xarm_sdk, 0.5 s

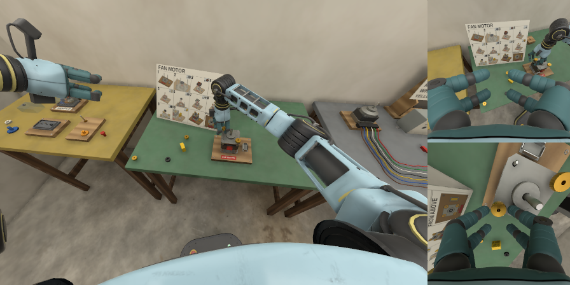R 583 -124 941, 0 1 -100, -100 -7 0, 28, tips 18 -23 131, 19 22 131, -19 22 131, -19 -22 131. L 523 226 1237, 67 -48 -57, -58 -82 0, 24, tips 19 20 109, 19 -20 109, -19 -20 109, -19 20 109. Base. Camera 128 -10 1443, 60 -11 -79, -17 -99 0
right.set_servo_cartesian([583.0, -123.7, 940.6, -179.8, 0.4, -85.8])
right.set_gripper_position(216)
right.move_thumb(18.3, -22.6, 130.9)
right.move_index(18.6, 22.0, 131.0)
right.move_middle(-18.6, 21.9, 130.9)
right.move_ring(-18.6, -21.7, 131.0)
left.set_servo_cartesian([523.4, 226.3, 1236.9, 179.8, -55.3, -35.0])
left.set_gripper_position(182)
left.move_thumb(18.6, 20.2, 109.0)
left.move_index(18.6, -19.9, 109.2)
left.move_middle(-18.6, -20.4, 108.9)
left.move_ring(-18.6, 20.5, 108.8)
base.move(0.0, 0.0, 0.0)

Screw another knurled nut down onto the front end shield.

right.set_servo_cartesian([590.6, -128.1, 939.7, -179.9, 0.3, -108.2])
right.set_gripper_position(41)
right.move_thumb(18.3, -9.9, 127.1)
right.move_index(18.6, 3.3, 125.2)
right.move_middle(-18.6, 4.1, 124.8)
right.move_ring(-18.6, -3.4, 125.0)
left.set_servo_cartesian([523.2, 225.1, 1237.2, 179.8, -55.3, -35.1])
left.move_thumb(18.6, 20.4, 108.9)
left.move_index(18.6, -20.0, 109.1)
left.move_middle(-18.6, -20.1, 108.7)
left.move_ring(-18.6, 20.5, 108.7)
base.move(0.0, -0.1, 0.0)
